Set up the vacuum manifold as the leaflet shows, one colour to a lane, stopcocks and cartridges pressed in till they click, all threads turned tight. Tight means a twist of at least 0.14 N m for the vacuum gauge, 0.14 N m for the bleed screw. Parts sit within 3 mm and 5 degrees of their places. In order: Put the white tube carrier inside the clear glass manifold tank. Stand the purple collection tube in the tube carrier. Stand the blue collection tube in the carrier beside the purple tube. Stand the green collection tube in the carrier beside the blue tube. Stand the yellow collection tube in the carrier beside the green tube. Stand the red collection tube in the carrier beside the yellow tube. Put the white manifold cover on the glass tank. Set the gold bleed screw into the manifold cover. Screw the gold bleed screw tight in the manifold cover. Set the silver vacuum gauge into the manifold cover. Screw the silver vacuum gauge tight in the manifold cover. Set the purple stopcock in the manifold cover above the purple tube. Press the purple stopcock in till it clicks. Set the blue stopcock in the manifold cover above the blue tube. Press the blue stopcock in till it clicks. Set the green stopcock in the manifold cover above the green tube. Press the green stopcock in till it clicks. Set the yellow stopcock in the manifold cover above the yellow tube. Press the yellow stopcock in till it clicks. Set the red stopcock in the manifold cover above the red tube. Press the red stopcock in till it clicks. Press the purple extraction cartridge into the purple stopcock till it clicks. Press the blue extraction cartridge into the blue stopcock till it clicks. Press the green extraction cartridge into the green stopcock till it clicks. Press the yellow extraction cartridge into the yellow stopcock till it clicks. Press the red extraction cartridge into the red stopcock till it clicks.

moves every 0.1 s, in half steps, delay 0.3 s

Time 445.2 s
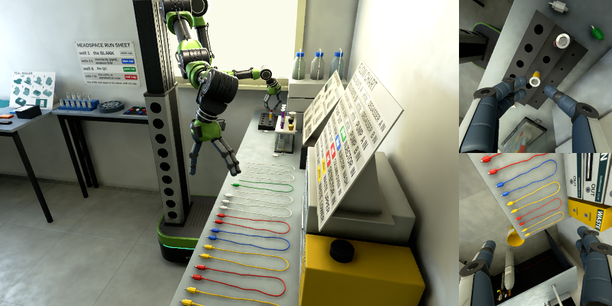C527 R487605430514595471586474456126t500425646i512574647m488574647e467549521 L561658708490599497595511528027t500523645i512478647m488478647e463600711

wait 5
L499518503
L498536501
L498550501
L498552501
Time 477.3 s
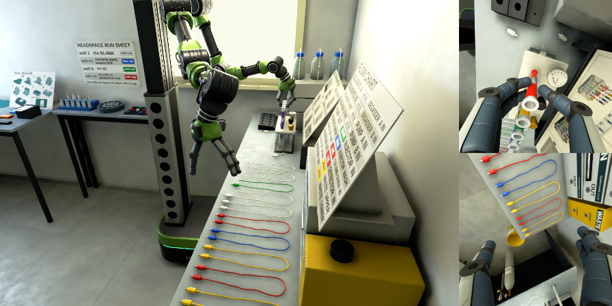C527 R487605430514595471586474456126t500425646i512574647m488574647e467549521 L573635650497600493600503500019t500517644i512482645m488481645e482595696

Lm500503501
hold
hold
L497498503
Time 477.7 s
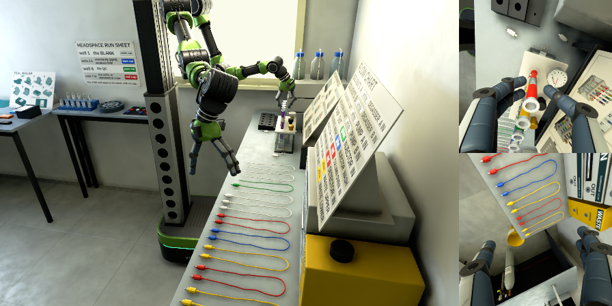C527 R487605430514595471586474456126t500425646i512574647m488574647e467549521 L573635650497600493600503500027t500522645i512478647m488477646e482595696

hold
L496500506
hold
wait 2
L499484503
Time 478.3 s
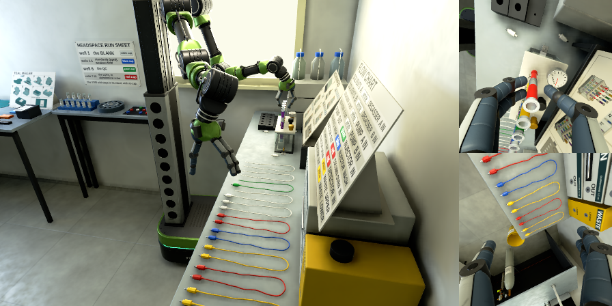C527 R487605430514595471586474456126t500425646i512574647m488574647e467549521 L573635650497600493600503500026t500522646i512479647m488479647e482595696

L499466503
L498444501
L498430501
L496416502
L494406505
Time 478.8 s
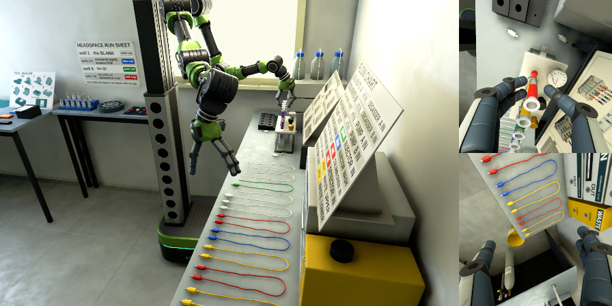C527 R487605430514595471586474456126t500425646i512574647m488574647e467549521 L573633650498600493600502500026t500522646i512479647m488479647e483595696

L476402515
L456404525
L437420536
L428438540
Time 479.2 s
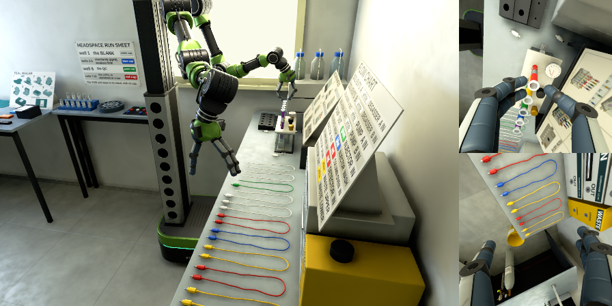C527 R487605430514595471586474456126t500425646i512574647m488574647e467549521 L572620650498600493600502500026t500522646i512479647m488479647e485594694

L435456536
L449470528
L465480520
L475488514
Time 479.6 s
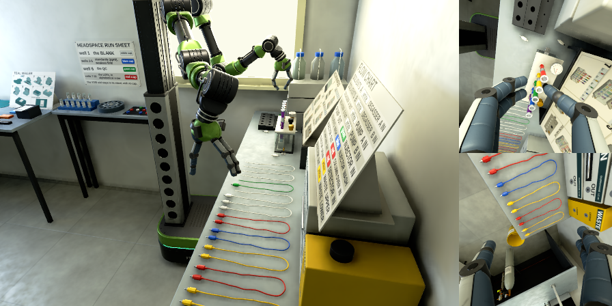C527 R487605430514595471586474456126t500425646i512574647m488574647e467549521 L565608654498600492600502500026t500522646i512479647m488479647e483595695

L484492509
hold
hold
hold
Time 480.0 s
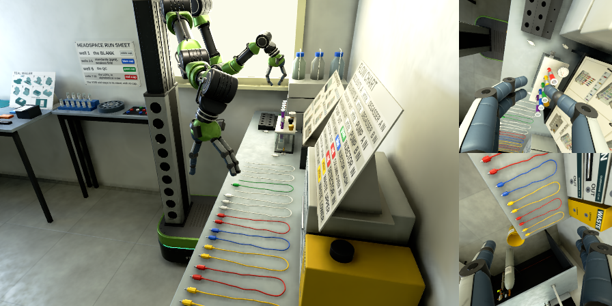C527 R487605430514595471586474456126t500425646i512574647m488574647e467549521 L558604658498600493600502500026t500522646i512479647m488479647e479596697

hold
hold
hold
hold
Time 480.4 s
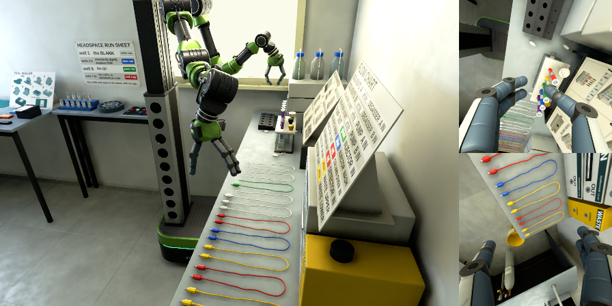C527 R487605430514595471586474456126t500425646i512574647m488574647e467549521 L557604658498600493600502500026t500522646i512479647m488479647e479597698

hold
hold
hold
hold
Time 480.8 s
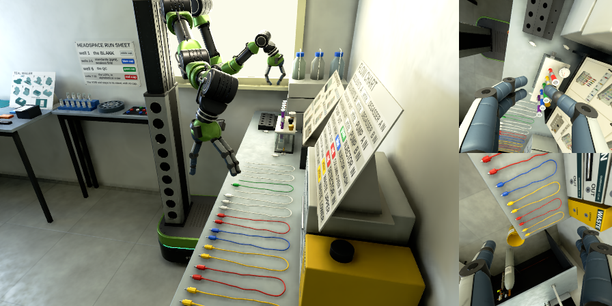C527 R487605430514595471586474456126t500425646i512574647m488574647e467549521 L557604658497600493600503500026t500522646i512479647m488479647e479597698

hold
hold
hold
hold
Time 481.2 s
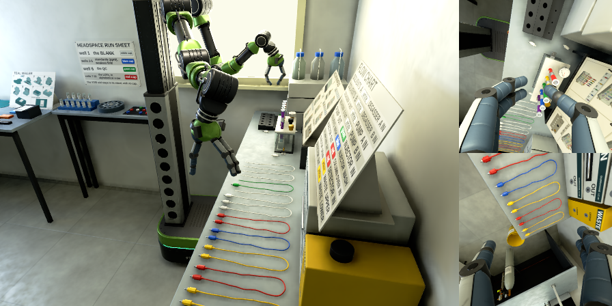C527 R487605430514595471586474456126t500425646i512574647m488574647e467549521 L557604658497600493600503500026t500522646i512479647m488479647e479597698

done
